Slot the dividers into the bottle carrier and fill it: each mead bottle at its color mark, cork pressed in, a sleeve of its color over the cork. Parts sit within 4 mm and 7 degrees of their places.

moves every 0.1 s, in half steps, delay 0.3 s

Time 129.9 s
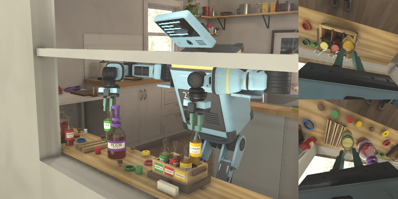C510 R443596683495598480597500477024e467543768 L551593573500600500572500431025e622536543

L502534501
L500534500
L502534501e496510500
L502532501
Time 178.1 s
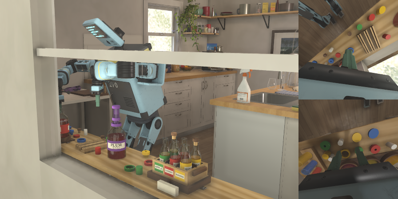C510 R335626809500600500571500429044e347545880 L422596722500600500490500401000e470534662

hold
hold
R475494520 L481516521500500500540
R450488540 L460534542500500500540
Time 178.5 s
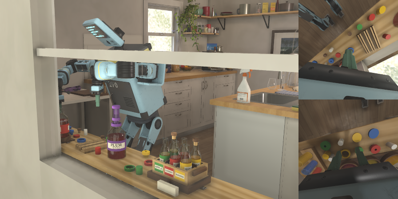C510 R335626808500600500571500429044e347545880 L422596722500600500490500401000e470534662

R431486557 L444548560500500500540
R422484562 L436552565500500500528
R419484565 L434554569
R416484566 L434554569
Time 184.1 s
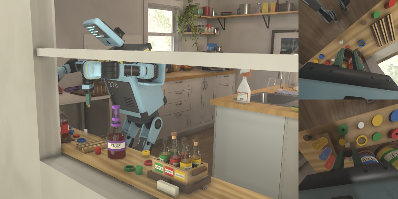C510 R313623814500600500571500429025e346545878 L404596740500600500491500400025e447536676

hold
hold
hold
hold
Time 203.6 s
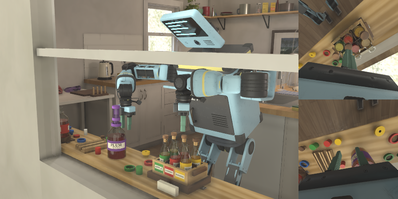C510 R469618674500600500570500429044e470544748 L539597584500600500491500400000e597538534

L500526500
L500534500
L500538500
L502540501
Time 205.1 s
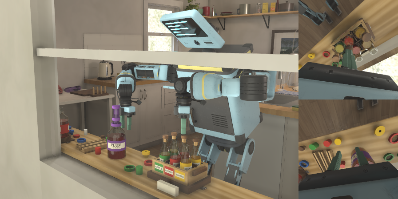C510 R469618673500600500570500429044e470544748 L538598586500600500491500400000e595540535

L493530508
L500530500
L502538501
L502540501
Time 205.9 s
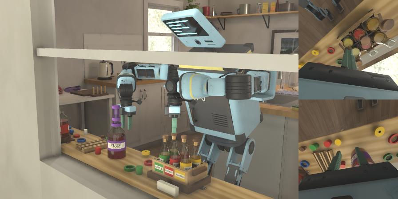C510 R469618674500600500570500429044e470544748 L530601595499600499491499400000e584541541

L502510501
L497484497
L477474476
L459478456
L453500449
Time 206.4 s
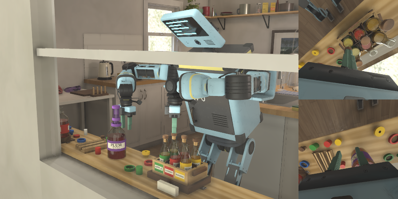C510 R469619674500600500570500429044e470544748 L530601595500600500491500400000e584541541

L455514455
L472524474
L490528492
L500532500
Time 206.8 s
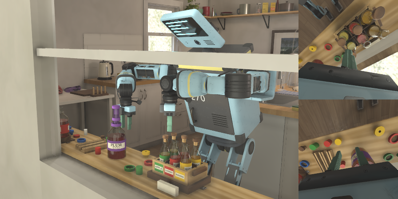C510 R469618674500600500570500429044e470544748 L521598586500600500491500400000e583540541

L503540499
L503542499
hold
hold
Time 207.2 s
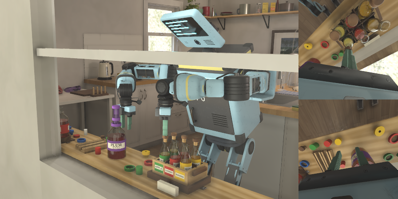C510 R469618674500600500570500429044e470544748 L519601584499600500491500400000e583542541

hold
hold
R479504515500494500500 L504514495
R459510533500490500500 L509488499e505484498
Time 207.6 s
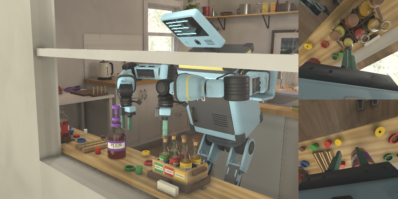C510 R469618674500600500570500429044e470544748 L519601584499600500491500400000e583542541

R446514550500486500500 L529466520
R441516563500482500500 L551452546
R439518568502482501500 L567470565
R438518564502482501500 L569490570
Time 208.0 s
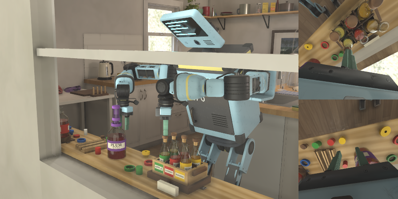C510 R464620678500600500574500433044e473545751 L520599584500600500491500400000e583541541

R441516556500484500500 L566514567
R450514551500486500500 L560534560e489510506
R460512542500488500500 L545556544
R471508530500492500500 L525568525
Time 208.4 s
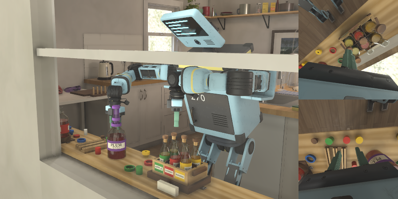C510 R449624693500600500583500444044e480546760 L535595599499600500491500400000e585537540

R483504515502496501500 L511564511
L505550504
R500502500 L502526501
hold
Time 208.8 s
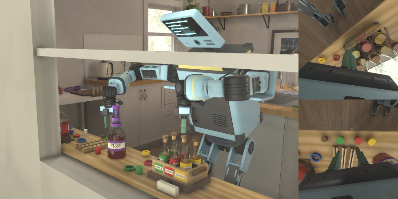C510 R443625700501600500586499449044e482546761 L542606606500600500491500400000e583542541

hold
hold
hold
hold
hold
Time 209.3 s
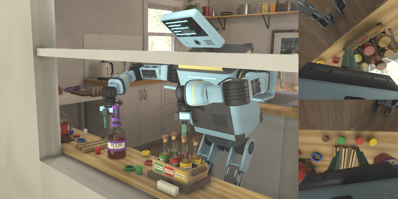C510 R443626700500600500586500450044e482546761 L542611606500600500491500400000e583546541

B500499500
B500497500
B500495500
B500492500
B500490500
B500488500
B500486500
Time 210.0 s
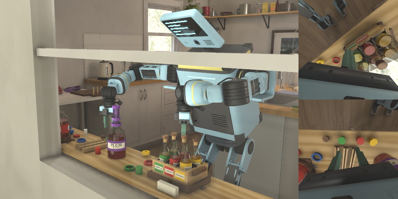C510 R442626701500600501586500450044e481546762 L542611607500600500491500400000e582546542

B500484500
B500482500
B500480500
B500478500
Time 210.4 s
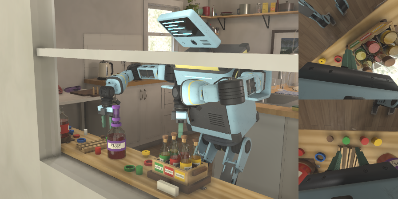C510 R438626705500600501586500450044e476546767 L537611611500600500491500400000e577546547

B500476501
B500474501
B500472500
B500471500
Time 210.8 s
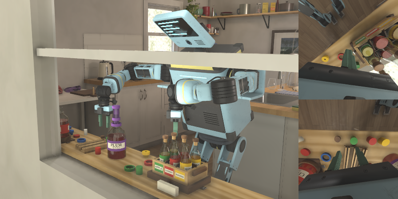C510 R433626710500600501586500450044e471546772 L532611616500600500491500400000e572546552

B500469500
B499468500
B499467500
B500465500
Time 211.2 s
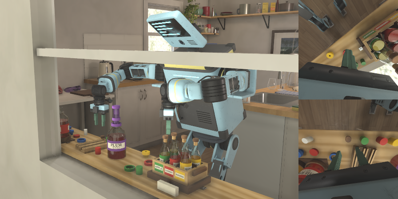C510 R424626719500600500586500450044e463546780 L524611624500600500491500400000e564546560

B500464500
B500463501
B500462501
B500461500
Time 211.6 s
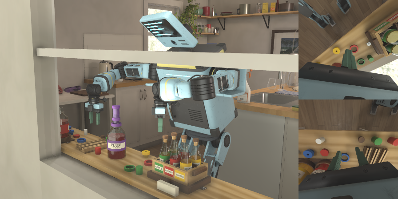C510 R414626729500600500586500450044e453546790 L514611635500600500491500400000e554546570

B500461500
B500460500
B500460500
B500459500
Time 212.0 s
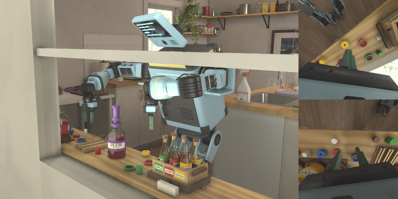C510 R403626740500600501586500450044e441546801 L502611646500600500491500400000e543546582

B500459501
B500459501
B500459500
B499459500
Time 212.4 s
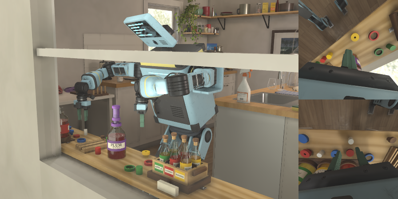C510 R390626752500600501586500450044e429546814 L490611658500600500492500400000e531546594

B499460500
B500460500
B500460500
B500461501
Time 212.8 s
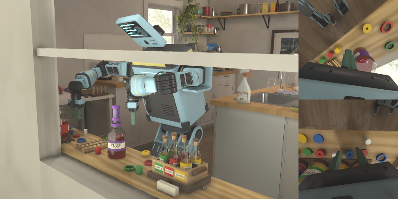C510 R376626766500600500587500450044e413546829 L476611673500600500492500400000e516546610

B500462501
B500463500
B500463500
B500465500
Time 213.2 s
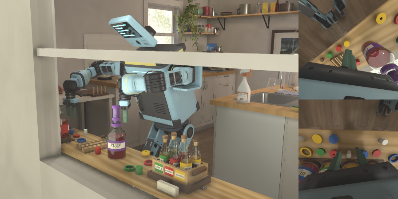C510 R366626777500600500587500450044e404546838 L466611683500600500492500400000e507546619

B500466500
B500467500
B500469500
B500470500
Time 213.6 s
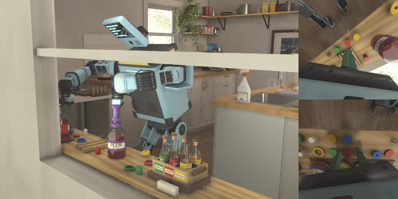C510 R354626788500600500587500450044e393546849 L454611694500600500492500400000e495546630

B500472500
B500473501
B499475501
B499477500
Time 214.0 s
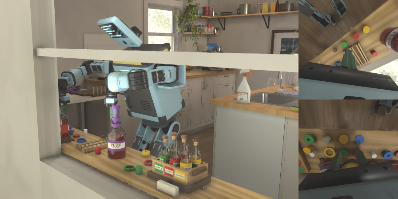C510 R345626798500600500587500450044e383546859 L445611704500600500492500400000e486546640

B500479500
B500481500
B500483500
B500485500
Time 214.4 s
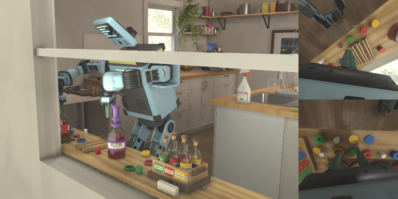C510 R337626805500600500587500450044e375546867 L437611712500600500492500400000e478546647

B500487500
B500489500
B500491500
B500493500
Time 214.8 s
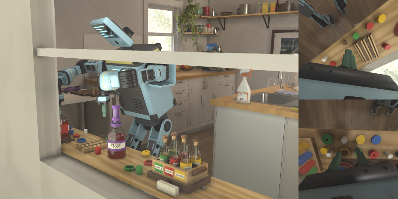C510 R332626811500600500587500450044e370546872 L432611717500600500492500400000e473546653

B500496500
hold
hold
R480492522500496500500 L500520500502506507536
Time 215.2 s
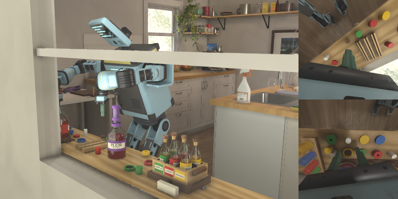C510 R329626813500600500587500450044e367546875 L429611720500600500492500400000e470546656

R457484550500492500500 L499542502501512513500
R443480570500490500500 L499562504502516518500
R436478576500488500500 L496572505503518520500
R432482581500488500500 L497574503505516519500
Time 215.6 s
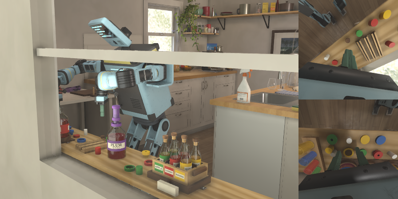C510 R327625815500600501587500451044e367546875 L429612720498600500490500400006e470547655

R430486580500486500500 L499570504504514517500
R430492580500486500500 L499556502503508510500
R430500580501488503500 L499540502500504504500
R430516580501488503500 L500520500
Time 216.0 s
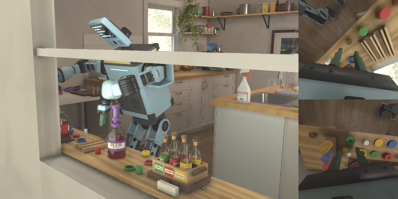C510 R312621833501600500592500460044e370545878 L428629721483599504477500403036e476559654

R436532576500488500500
R446550561500488500500 L500500500
R458564546501492503500
R473562530501494503500
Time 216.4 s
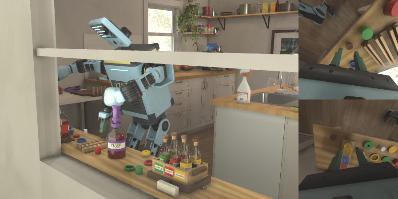C510 R299621849500600500595500467044e367545875 L428636721480598505474500403036e477563654

R485548518
R493528508
hold
hold
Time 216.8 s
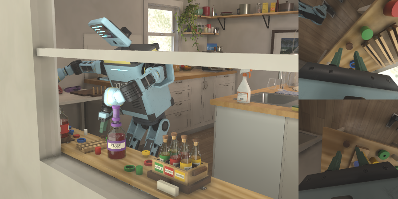C510 R290633859500600500596500474044e359547866 L428636721480598505474500403036e477563654

hold
hold
hold
hold
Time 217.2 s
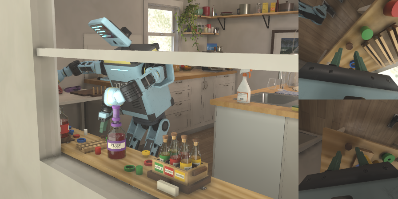C510 R289636860500600500597500474044e358548864 L428636721480598505474500403036e477563654

R501502498
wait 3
R502524501 L499522497
R503546503 L497544497
R501550503 L496546499
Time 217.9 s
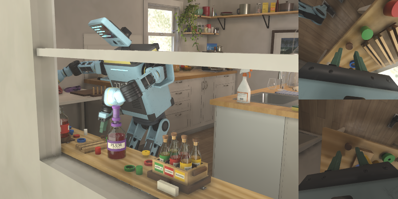C510 R289637860500600500597500474044e358548864 L428636721480598505474500403036e477563654

R500536500 L498534499499502502500
R500520500 L500520500
hold
hold
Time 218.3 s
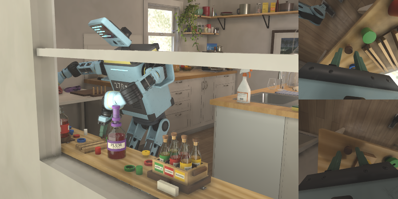C510 R289644860500600500597500474044e356551861 L427643721480598505475500403036e477567655

hold
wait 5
R500498500500500500475 L500500500500500500483
hold
hold
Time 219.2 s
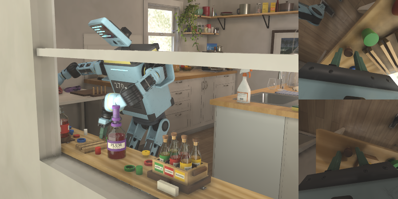C510 R289646861500600500597500474044e355552860 L427645721480598505474500403036e477568656

hold
hold
L500500500500500500493
R503486497500500500493 L500484500500500500504
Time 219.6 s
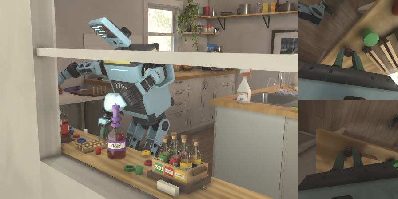C510 R289646861500600500597500474025e355552860 L427645721480598505474500403025e477568656

R513460494500500500504 L500452500
R529434488 L501422498
R544422481 L500404500
R558428471 L500400500
R570442463 L500402500
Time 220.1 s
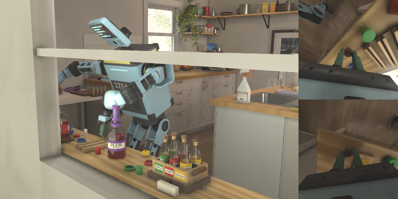C510 R291641859500600500597500474025e357550863 L427638721480598505474500403025e477566655

R577462453 L500418500
R580478443e542498536 L498438499
R579492436e530502522 L498460499
R575500429e518502514
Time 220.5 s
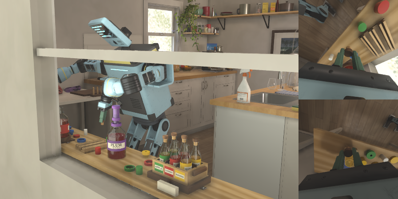C510 R304627853499600500597501474025e370544877 L428618721479598505474499404025e477553652

R569504422
R559502416
R553506413 L500502500
R547504407 L500500500
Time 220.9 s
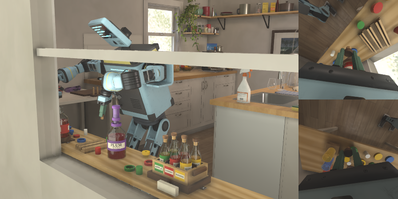C510 R321625838499600500597501474025e377544883 L428611720480598505474499404025e477547652

R540502408501500498500
R532502414
R527502427
R520502443
